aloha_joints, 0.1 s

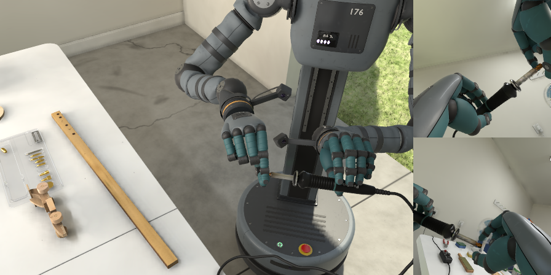R joints 27 39 -25 117 9 -31 46, 563 -119 239, 75 37 -55, 57 7 82, 11, tips 14 28 124, 15 66 125, 6 42 72, -10 40 65, -21 39 59. L joints 35 12 -64 96 97 70 -91, 544 8 236, 99 13 -10, -10 0 -100, 15, tips 15 -31 124, 21 -61 126, 4 -61 126, -12 -59 122, -28 -57 109. Torso joints 636. Camera 1064 -104 771, -73 -17 -67, -22 98 0
[0.618, 0.214, -1.124, 1.674, 1.696, 1.229, -1.580, 0.16, 0.015, -0.031, 0.124, 0.021, -0.061, 0.126, 0.004, -0.061, 0.126, -0.012, -0.059, 0.122, -0.028, -0.057, 0.109, 0.466, 0.689, -0.437, 2.036, 0.161, -0.545, 0.807, 0.11, 0.014, 0.028, 0.124, 0.015, 0.066, 0.125, 0.006, 0.042, 0.072, -0.010, 0.040, 0.065, -0.021, 0.039, 0.059, 0.636]

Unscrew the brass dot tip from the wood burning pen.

[0.618, 0.214, -1.123, 1.674, 1.695, 1.230, -1.579, 0.01, 0.015, -0.050, 0.117, 0.021, -0.050, 0.122, 0.005, -0.056, 0.124, -0.012, -0.055, 0.120, -0.028, -0.057, 0.109, 0.457, 0.705, -0.426, 2.064, 0.169, -0.559, 0.813, 0.11, 0.014, 0.028, 0.124, 0.015, 0.065, 0.126, 0.006, 0.043, 0.074, -0.010, 0.040, 0.066, -0.021, 0.039, 0.059, 0.637]
